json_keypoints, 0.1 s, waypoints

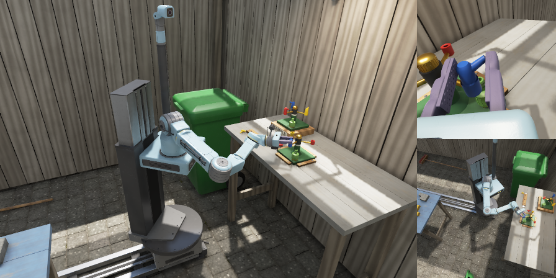R 688 80 133, 99 -7 15, -7 -100 1, 33. Base. Camera 656 -1247 832, -26 84 -48, 96 30 0
{"arm": {"points": [569.5, 89.2, 115.8, 689.9, 107.0, 133.0, 685.9, 54.0, 133.5]}, "base": [0.0, 0.0, 0.000]}

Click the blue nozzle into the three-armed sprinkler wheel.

{"arm": {"points": [549.0, 108.6, 114.3, 668.0, 109.1, 132.3, 666.4, 89.2, 132.4]}}
